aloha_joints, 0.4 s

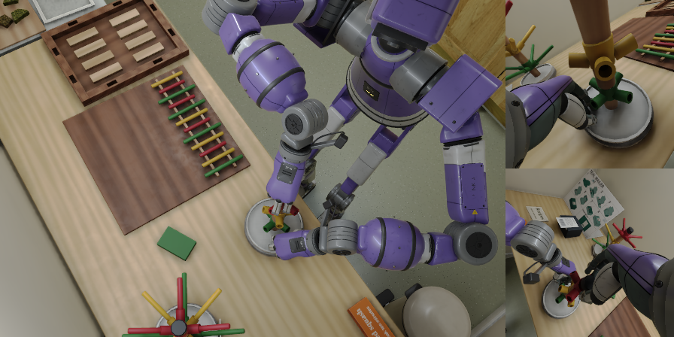R joints 139 18 -99 104 88 -69 64, 457 67 266, -13 -5 -99, 90 42 -14, 38, tips 16 20 125, 24 73 126, 6 74 125, -10 41 60. L joints 73 53 -63 109 66 -54 25, 475 114 42, -17 -19 -97, -85 52 4, 6, tips 15 -36 124, 24 -58 125, 6 -58 125, -10 -41 66. Torso joints 457. Base. Camera 817 237 1266, -32 -25 -92, -72 69 6
[1.266, 0.921, -1.107, 1.910, 1.149, -0.943, 0.433, 0.07, 0.015, -0.036, 0.124, 0.024, -0.058, 0.125, 0.006, -0.058, 0.125, -0.010, -0.041, 0.066, 2.419, 0.317, -1.728, 1.811, 1.541, -1.200, 1.115, 0.40, 0.016, 0.020, 0.125, 0.024, 0.073, 0.126, 0.006, 0.074, 0.125, -0.010, 0.041, 0.060, 0.457, 0.000, 0.000, 0.000]

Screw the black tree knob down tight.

[1.245, 0.909, -1.124, 1.877, 1.152, -0.929, 0.416, 0.17, 0.015, -0.035, 0.124, 0.024, -0.058, 0.125, 0.006, -0.078, 0.133, -0.010, -0.041, 0.066, 2.208, 0.320, -1.547, 1.567, 1.863, -1.227, -0.063, 0.39, 0.015, 0.021, 0.125, 0.024, 0.073, 0.126, 0.006, 0.073, 0.125, -0.010, 0.040, 0.065, 0.460, 0.000, 0.000, 0.000]
